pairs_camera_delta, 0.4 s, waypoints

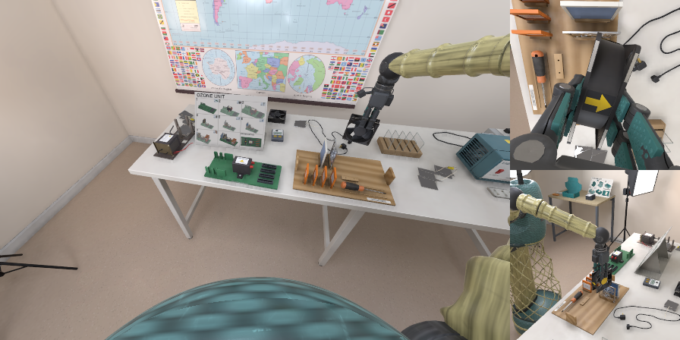R 501 -214 853, 1 69 72, 48 -64 61, 36. Camera 732, 0 -70 -72

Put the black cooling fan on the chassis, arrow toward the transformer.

position x=-149 y=-1 z=-14 rotation rx=-0.4 ry=+11.6 rz=+12.7 grip=-8
